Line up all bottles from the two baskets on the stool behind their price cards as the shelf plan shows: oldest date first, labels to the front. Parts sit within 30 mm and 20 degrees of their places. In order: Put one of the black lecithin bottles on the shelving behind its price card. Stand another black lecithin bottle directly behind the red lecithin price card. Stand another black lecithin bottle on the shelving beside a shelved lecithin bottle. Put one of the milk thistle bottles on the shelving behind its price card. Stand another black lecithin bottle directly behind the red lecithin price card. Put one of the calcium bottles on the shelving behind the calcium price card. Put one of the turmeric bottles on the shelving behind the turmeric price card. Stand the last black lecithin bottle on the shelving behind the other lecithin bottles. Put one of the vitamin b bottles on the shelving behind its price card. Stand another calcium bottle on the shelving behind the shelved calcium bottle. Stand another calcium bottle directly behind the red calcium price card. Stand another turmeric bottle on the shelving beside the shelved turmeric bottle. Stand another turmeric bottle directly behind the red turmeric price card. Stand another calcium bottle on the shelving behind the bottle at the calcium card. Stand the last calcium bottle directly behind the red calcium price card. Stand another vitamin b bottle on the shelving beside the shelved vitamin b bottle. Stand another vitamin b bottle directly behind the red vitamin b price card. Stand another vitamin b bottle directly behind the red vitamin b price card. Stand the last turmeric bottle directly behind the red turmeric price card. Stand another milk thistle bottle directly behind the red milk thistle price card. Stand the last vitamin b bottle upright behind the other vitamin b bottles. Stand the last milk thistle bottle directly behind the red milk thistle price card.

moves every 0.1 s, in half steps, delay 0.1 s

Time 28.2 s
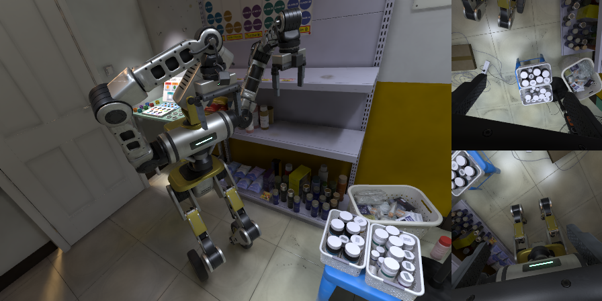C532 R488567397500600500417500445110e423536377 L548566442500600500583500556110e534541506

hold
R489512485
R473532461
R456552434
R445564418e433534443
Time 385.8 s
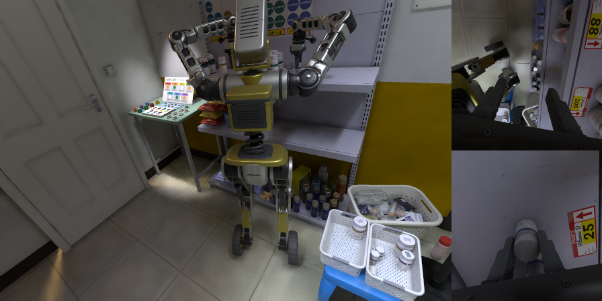C532 R595581579500600500443500418031e621527512 L506564567500600500572500569057e437518545

hold
hold
R498484499
R498452499
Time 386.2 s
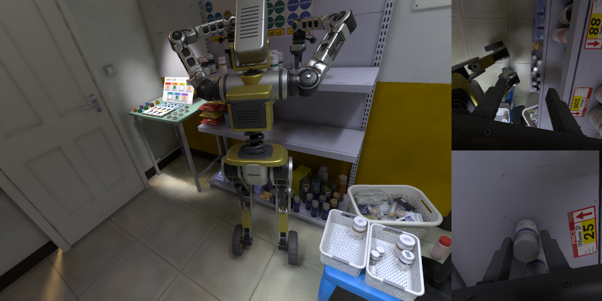C532 R595581579500600500443500418039e621527512 L506564567500600500572500569057e437518545

R492424492500492500500 L500500500
R484416481500476500500
R472428466500462500500
R459454451500450500500e499480473
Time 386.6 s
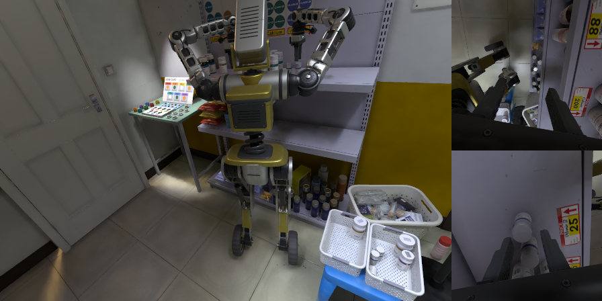C532 R592566576500600500453500412039e618523509 L506564567500600500572500569057e438518545

R444482434500440500500e507486467
R431502417500428500500e516494467
R428510412498424501500
R431512417498430501500
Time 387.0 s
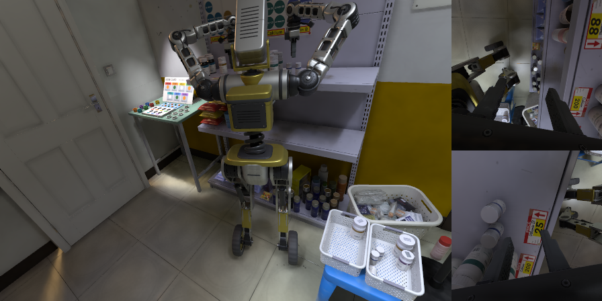C532 R580562561500600501499501400039e621521502 L506564567500600500572500569057e438518545

R447512438498446501500
R472508468500472500500
hold
hold
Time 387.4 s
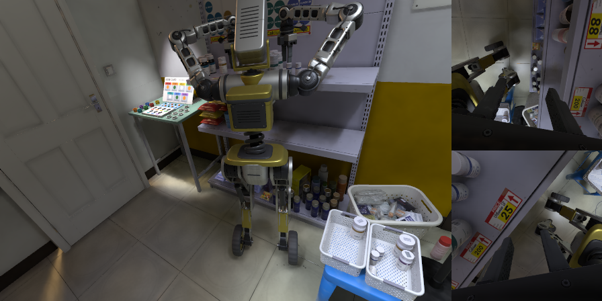C532 R571564550501600501530500405039e623521501 L506564567500600500572500569057e438518545

hold
B497500497
B489500487
B476501473
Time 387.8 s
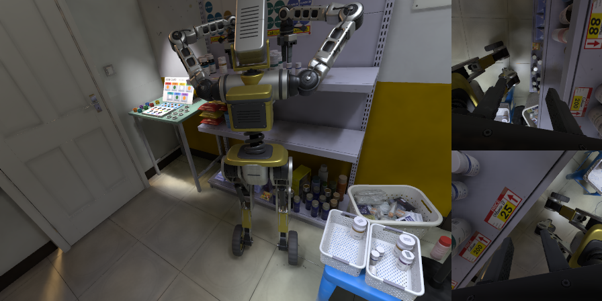C532 R571564550500600500530500405039e623521500 L506564567500600500572500569057e438518545

L501498496 B463501458
R500498494 B452502446
B445503436
R501498497 L501500497 B440504430
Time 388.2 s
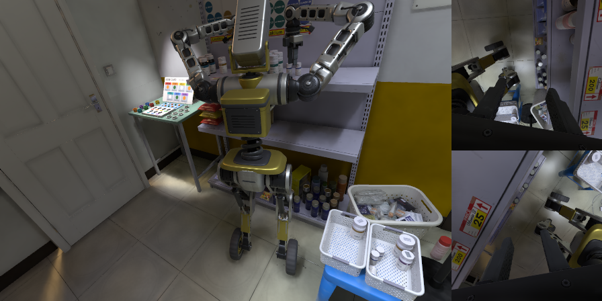C532 R576564525500600500516500401039e619521463 L513564551500600499581500558057e444518538

B438504427
L500500500500502500500 B438504429
B442504434
B450503442
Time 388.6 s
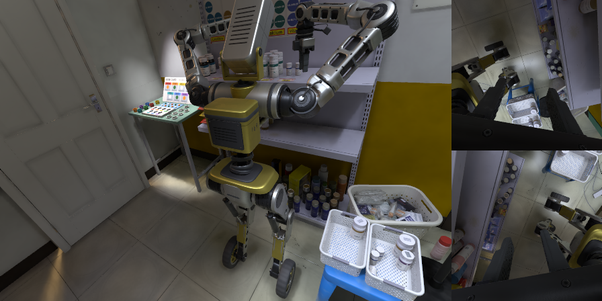C532 R576564486500600500495500400039e605521417 L520564525500600500592501539057e449518528

B460502452
R501502504 B471501465
L500502503 B483501480
L500500503500498500500 B498500490
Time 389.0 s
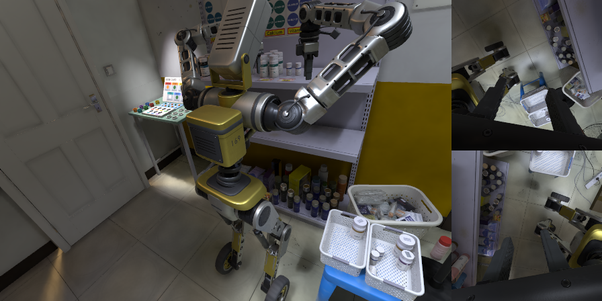C532 R571564463500600501482501402039e593521395 L521564509500600500596500527057e451518522

R500502506 L500500506 B515500485
R504502504 L504502504 B532499470
B545498455
B551497448
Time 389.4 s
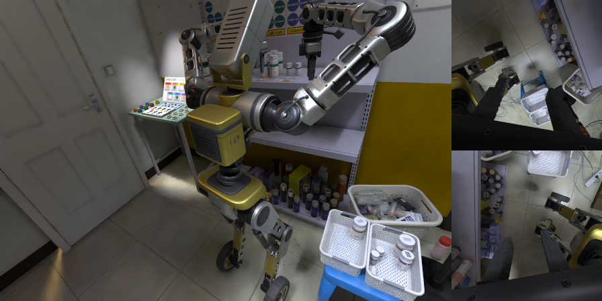C532 R579564464501600500476500403039e599521395 L532564513500600500598500521057e467518533

B549498449
B539499458
B525499473
hold
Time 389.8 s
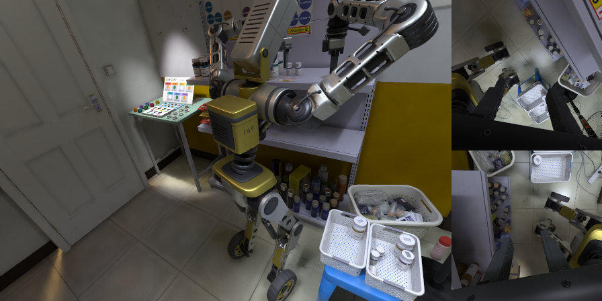C532 R598564465500600500463500407039e607521394 L559564520499600500600501507057e494518547

hold
hold
R499500502
hold
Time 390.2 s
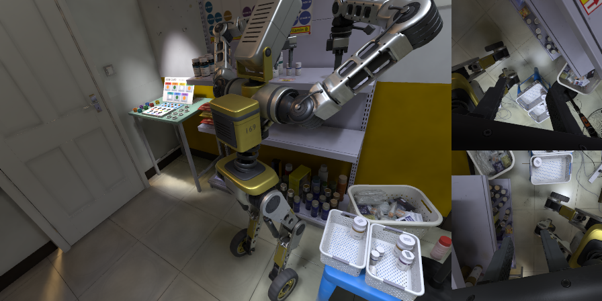C532 R598564464500600500462500408039e607521394 L559564519500600500600500507057e494518546

hold
hold
R500502500 L500502500
R500514500e500512500 L500514500e500512500
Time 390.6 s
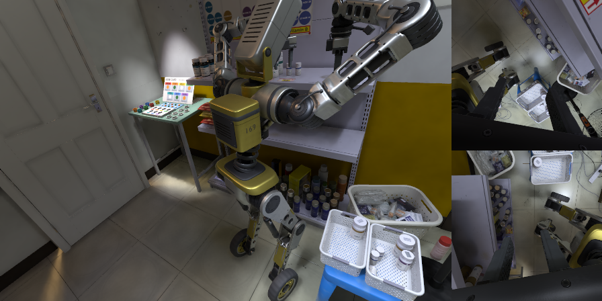C532 R599564465500600500462500408039e607521394 L560564519500600500600500507057e494518546

R500530500e500530500 L500530500e500530500
R500544500e500542500 L500544500e500542500
R500550500e503546499 L500550500e501546503
R500550500e503544499 L500550500e501544503
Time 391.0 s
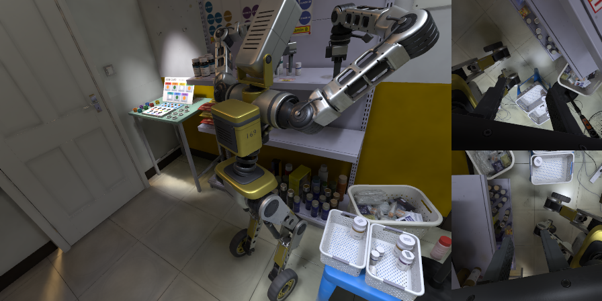C532 R599573465500600500462500408039e607529394 L560573519500600500600500507057e494526547

R500542500e500542500 L500542500e500542500
R500528500e496538499 L500528500e501538496
R500510500
hold
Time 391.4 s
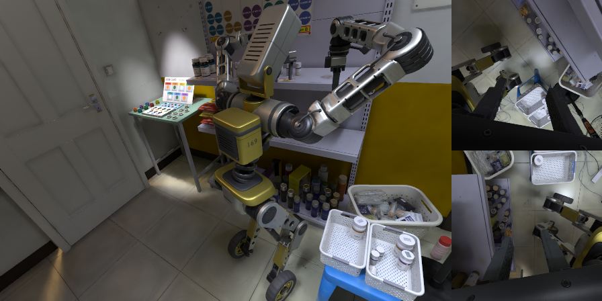C532 R599579465500600500462500408039e607537394 L560579519499600500600501507057e494534546

hold
hold
hold
R509532484500496500506
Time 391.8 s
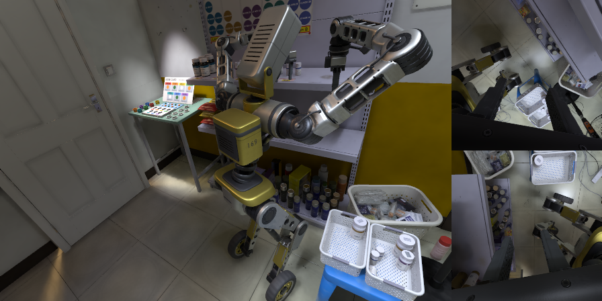C532 R599579465500600500462500408039e607536394 L560579519500600500600500507057e494533546

R516564467500492500500
R523590453500490500500
R527602446500490500500
R529608444500488500500e519560440
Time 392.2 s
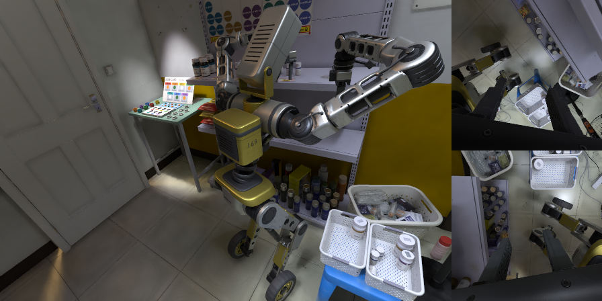C532 R603597456500600500468500405045e612546384 L560579519500600500600500507057e494533547

R529610444500488500500e512562440
R527610443500488500500e508566442
R527608443500488500500
R527608443500488500500
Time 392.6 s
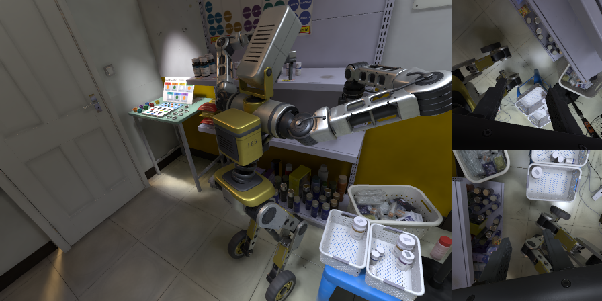C532 R610620444500600500477500403045e615561372 L560579519500600500600500507057e494533547

R527608443500488500500
R527608443498486499500e489582449
R529608444498488499500e484580453
R529608444500488500500e476568457
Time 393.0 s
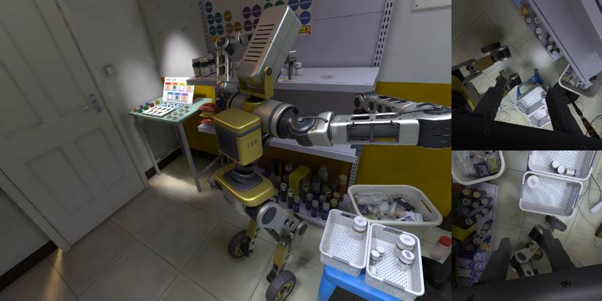C532 R615641433500600500485500401045e613573363 L560579519500600500600500507057e494533547

R529608444501488498500
R527608443501488498500
R527608443500488500500
R529608444498488499500e489528488 Le500500500
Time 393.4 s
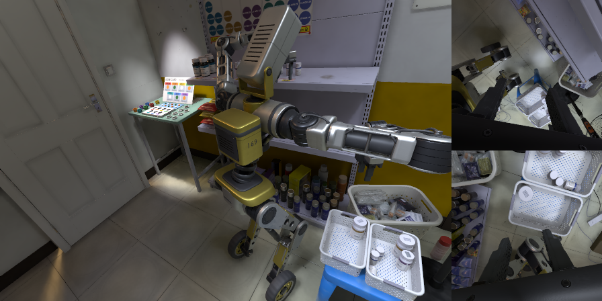C532 R622668420500600500495500400045e608586354 L560579519500600500600500507057e494533547

R529608444498488499500
R528608442500488500500
R529608444501488498500
R529608444501488498500
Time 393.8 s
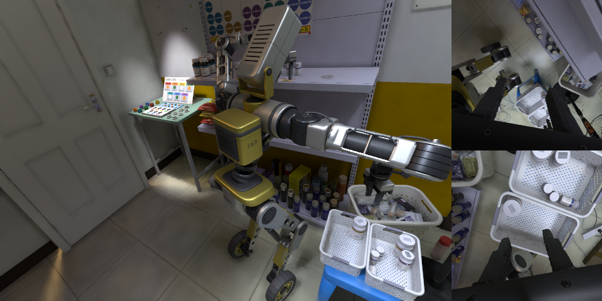C532 R628691408500600500504500400045e608591355 L560579519500600500600500507057e494533547

R529608444500488500500e516536523
R527608443500488500500
R526606445500488500500
R525592454501490498500
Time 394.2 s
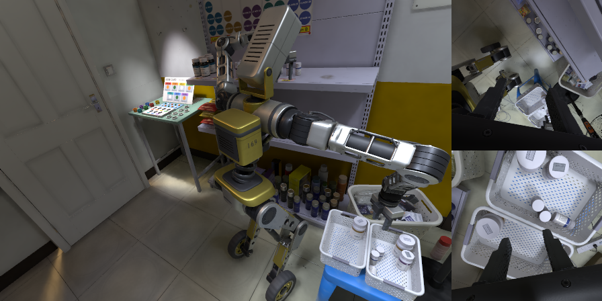C532 R634715396499600500514500401045e612600362 L560579519500600500600500507057e494533547

R519574462501492498500
R511540476
R506512492
R503500499498500499500
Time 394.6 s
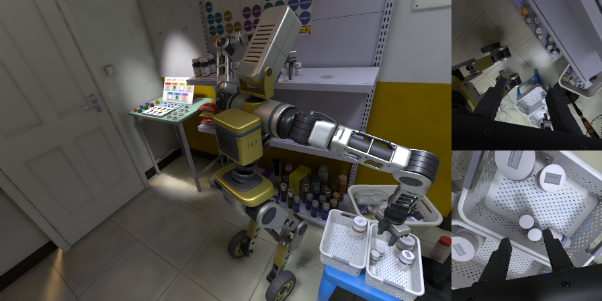C532 R637725390500600501517501402045e614606366 L560579519500600500600500507057e494533546

hold
hold
R497528501
R496556502
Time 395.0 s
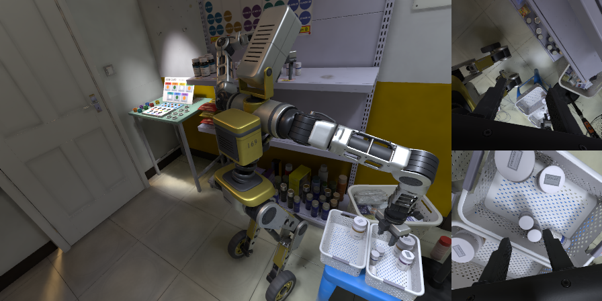C532 R637727391500600500517500402045e614607367 L560579519500600500600500507057e494533546

R496570502
R500570500
R500568500
R502564501
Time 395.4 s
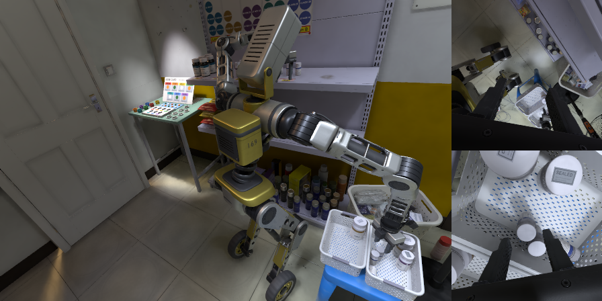C532 R637742391500600500517500402045e613621375 L560579519500600500600500507057e494533546

R502554501
R501540498500500500500
R501520498
R500506500
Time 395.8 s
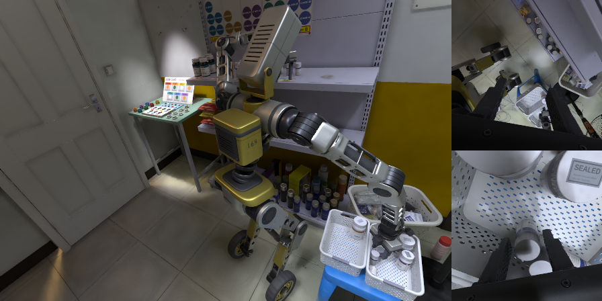C532 R637751391500600500517500402045e608630380 L560579519500600500600500507057e494533546

hold
hold
R500500500500500500460
R501500498500500500460
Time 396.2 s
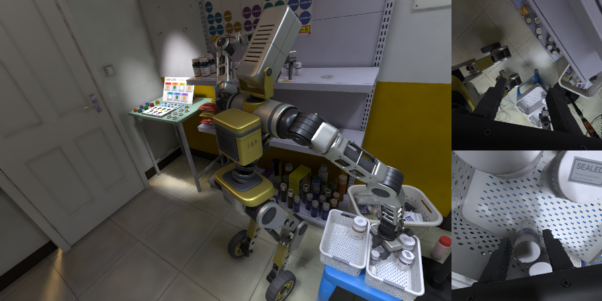C532 R637751391500600500517500402034e608630380 L560579519500600500600500507057e494533547

R501500498500500500466
R500500500
R500496500
R500472500e520466489
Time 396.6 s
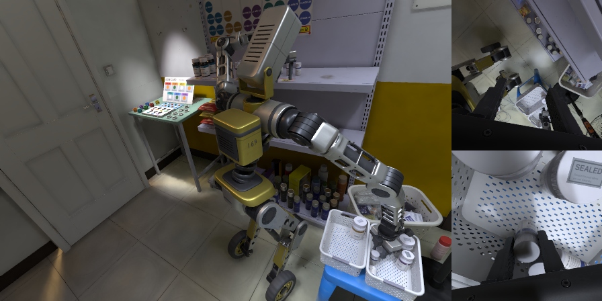C532 R637750391500600500517500402032e608630380 L560579519500600500600500507057e494533547

R502444501
R500412500
R496392499
R497378501e496404424
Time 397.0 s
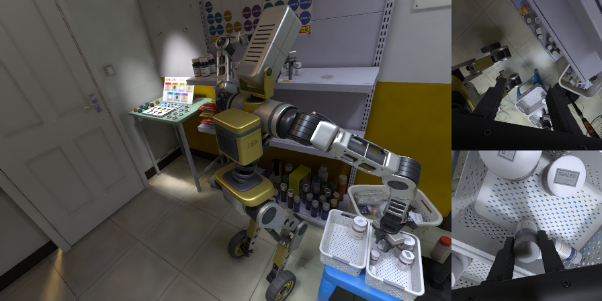C532 R637736391500600500518500402032e614618375 L560579519500600500600500507057e494533547

R497374505
R494372513
R487376525
R482378536
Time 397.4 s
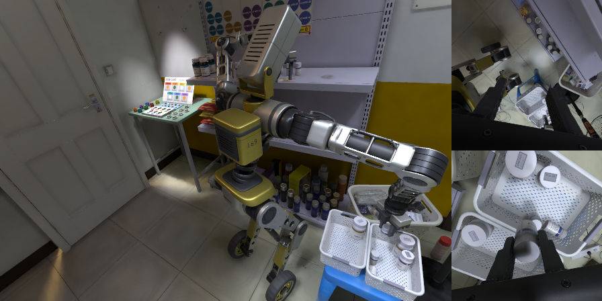C532 R636710393500600500517500402032e611599359 L560579519500600500600500507057e494533547

R479382544
R478384550
R475388553
R472390558
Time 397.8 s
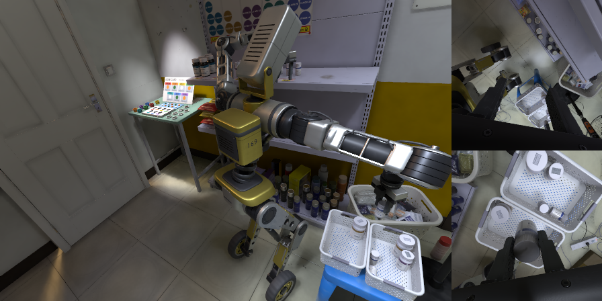C532 R630682404501600500517500402032e602590348 L560579519500600500600500507057e494533547

R470392562
R468392563
R468392563
R469392566
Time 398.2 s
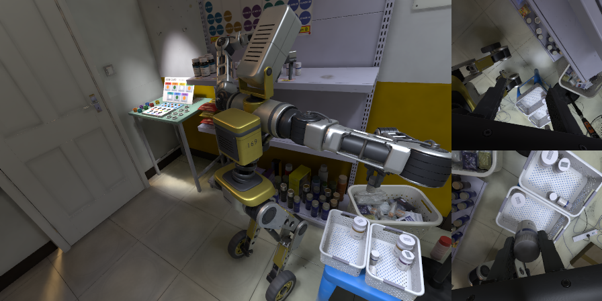C532 R623658417501600500517500401032e603588349 L560579519500600500600500507057e494533547

R469394566
R469394566e544476545 Le501500498
R467392565
R467390565
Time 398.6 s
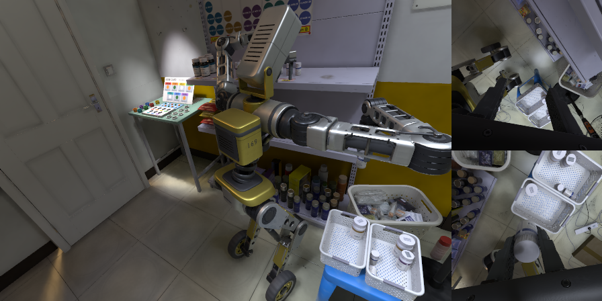C532 R616636431501600500517500401032e612584359 L560579519500600500600500507057e494533546

R467394565e544452569
R469394566e538440575
R469392566
R467394565
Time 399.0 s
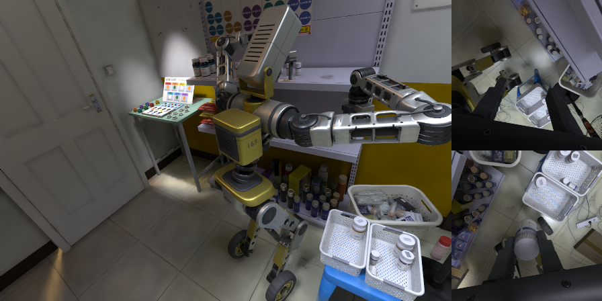C532 R610616443500600500517500402030e618575370 L560579519500600500600500507057e494533546

R467394565
R468394563
R468396563e489422572
R472406558e474414559
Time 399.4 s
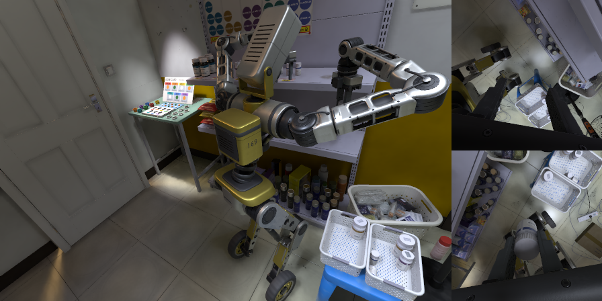C532 R602590458500600499517500402030e620557392 L560579519500600500600500507057e494533546

R477422547e473430547
R486456527
R496486509
hold
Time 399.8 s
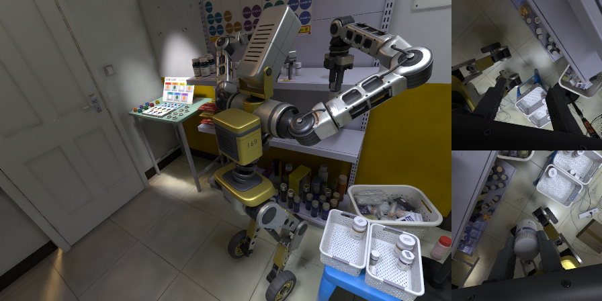C532 R599579464500600500517500402030e616548399 L560579519500600500600500507057e494533546

hold
hold
B499500497
B499500492
B500500486
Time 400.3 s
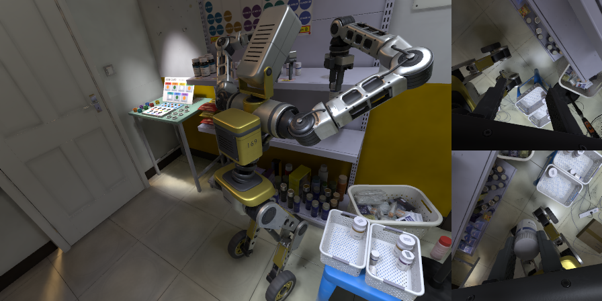C532 R599579463500600500517500401030e616548397 L560579519500600500600500506057e495533547

L500500500 B501500480
B500500474
R501500498 B500500468
B500500463
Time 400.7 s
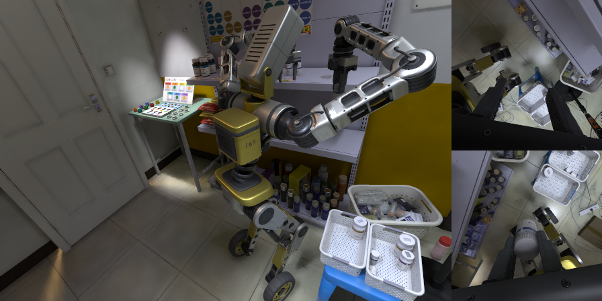C532 R600579457500600500509500400030e612548390 L566579515500600500600500498057e502533547

L501500498 B500500457
B500500452
L501500498 B500500447
B500500443
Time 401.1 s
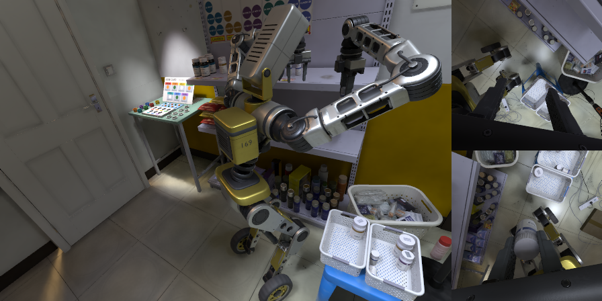C532 R601579446500600500497500400030e607548380 L574579507500600500599500486057e513533548

B500500439
B500500434
B500500430
R500500498 B500500427
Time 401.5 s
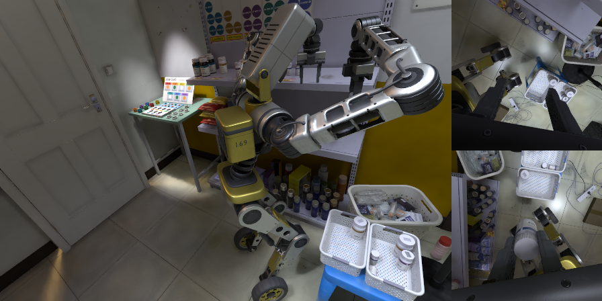C532 R600579426500600500476500403030e589548359 L587579492500600500594500465057e538533544

B500500424
B500500421
B500500419
B500500417
